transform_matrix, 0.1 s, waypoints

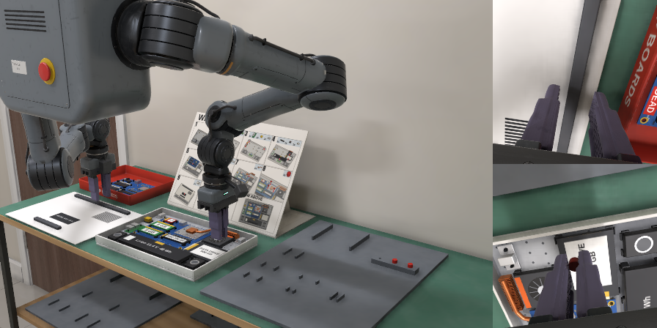R 303 -93 72, 0 0 -100, -100 -4 0, 10. L 345 433 43, 0 1 -100, 100 0 0, 32. Base. Camera -691 -1025 671, 73 62 -30, 64 -77 -2
right matrix: 0.037 -0.999 0.000 0.303 -0.999 -0.037 -0.004 -0.093 0.004 0.000 -1.000 0.072; gripper: 0.010
left matrix: -0.002 1.000 -0.004 0.345 1.000 0.002 0.006 0.433 0.006 -0.004 -1.000 0.043; gripper: 0.032
base: 0.000 0.000 0.000

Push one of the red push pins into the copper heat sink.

right matrix: 0.020 -1.000 0.000 0.308 -1.000 -0.020 -0.003 -0.016 0.003 0.000 -1.000 0.072; gripper: 0.000
left matrix: 0.006 1.000 -0.005 0.345 1.000 -0.006 -0.002 0.433 -0.002 -0.005 -1.000 0.043
base: 0.000 0.001 0.000
